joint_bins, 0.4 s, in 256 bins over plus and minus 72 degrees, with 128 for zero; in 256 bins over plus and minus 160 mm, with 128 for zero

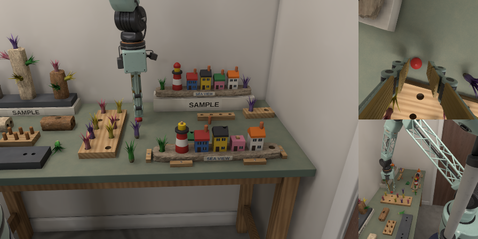R joints -19 45 109 -1 26 57, 725 234 56, -1 -1 -100, -60 -80 2, 42. Torso joints 144. Base. Camera 55 -567 544, 67 58 -46, 66 -76 -1

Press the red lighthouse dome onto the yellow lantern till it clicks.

127 129 127 127 129 130 62 128 128 128 128
